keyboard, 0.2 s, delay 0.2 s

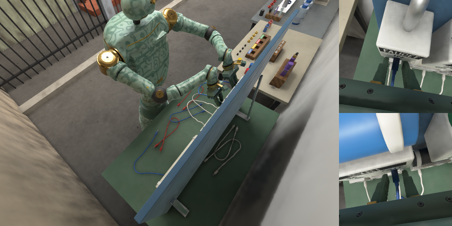R 260 812 548, 39 86 -31, -64 1 -77, 30. L 376 813 686, 43 84 -34, -63 1 -78, 30. Base. Camera 1859, -5 86 51, 100 6 0

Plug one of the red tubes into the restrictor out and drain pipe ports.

R> a1 r2 w1 L> a1 r2 w1
